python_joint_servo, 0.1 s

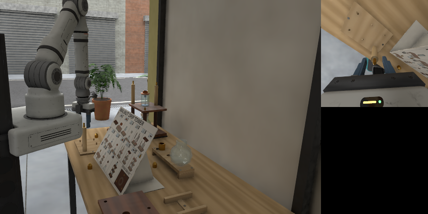R joints -24 36 143 1 1 10, 342 125 879, 0 0 -100, 23 -97 0, 46. Torso joints 599. Base. Camera -512 -984 1293, 79 57 -22, 59 -81 3
arm.servo_j([-0.419, 0.624, 2.500, 0.016, 0.018, 0.169])
arm.gripper.move(0.046)
torso.move(0.599)
base.move(0.000, 0.000, 0.000)

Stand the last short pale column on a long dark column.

arm.servo_j([-0.417, 0.739, 2.476, -0.009, -0.075, 0.192])
